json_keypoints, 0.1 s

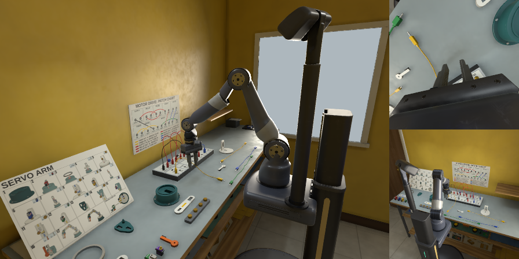R 460 99 100, -9 3 -100, 37 93 0, 30. Base. Camera -106 1036 606, 49 -83 -27, -87 -50 -3
{"arm": {"points": [471.3, 94.4, 219.2, 451.0, 75.4, 99.8, 469.6, 121.7, 99.7]}, "base": [0.0, 0.0, 0.000]}

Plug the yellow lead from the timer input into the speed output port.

{"arm": {"points": [467.8, 56.1, 201.7, 419.5, 45.2, 89.6, 434.8, 92.7, 89.5]}, "base": [0.0, 0.2, 0.000]}
